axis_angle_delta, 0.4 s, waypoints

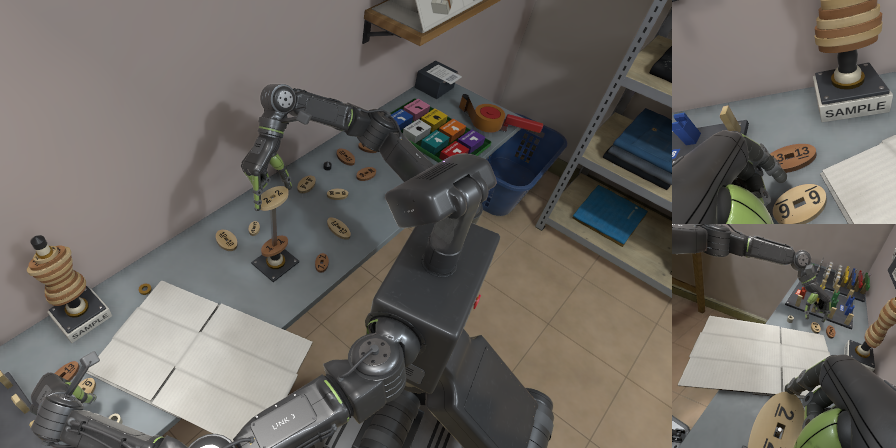R 444 -61 263, -37 10 -92, 26 97 0, 58, tips 15 -3 125, 15 96 127, 6 45 63, -10 43 56, -22 42 50. L 600 470 47, 3 -37 -93, -100 -6 -1, 33, tips 15 -13 124, 15 -80 126, 7 -43 74, -10 -40 66, -21 -39 59. Base. Camera -46 650 1123, 27 -61 -74, -88 -47 6

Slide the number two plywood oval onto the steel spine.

right position: 0.0 0.0 -1.0; gripper: 4.3; thumb: 0.0 1.0 0.1; index: 0.0 -0.8 0.2; middle: 0.0 0.0 0.0; ring: 0.0 0.0 0.0; little: 0.0 0.0 0.0
left position: 0.0 0.0 0.0; gripper: 3.3; thumb: 0.0 0.1 0.0; index: 0.0 0.0 0.0; middle: 0.0 0.0 0.0; ring: 0.0 0.0 0.0; little: 0.0 0.0 0.0
base: 0.0 0.0 0.0
